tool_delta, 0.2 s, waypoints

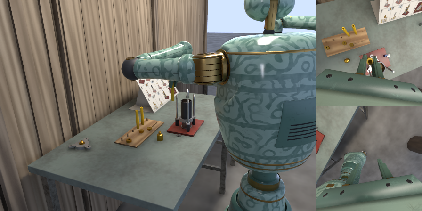R 597 321 1432, 0 100 -1, 89 0 45, 48. L 58 397 1336, -24 90 36, 84 0 55, 15. Base. Camera 654, -1 36 93, 100 4 0

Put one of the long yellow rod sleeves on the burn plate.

R500500499499501499500 L466517462494499512497 B500500500
